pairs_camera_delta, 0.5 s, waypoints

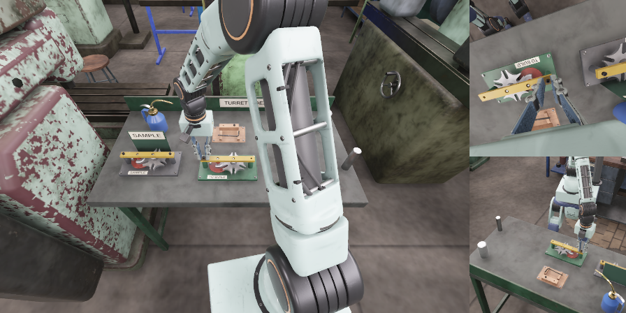R -116 -8 757, 1 63 78, -100 -1 2, 17. Base. Camera 678, 0 -62 -78

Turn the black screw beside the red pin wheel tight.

position x=+0 y=+0 z=+0 rotation rx=+0.0 ry=+5.5 rz=+6.9 grip=-17
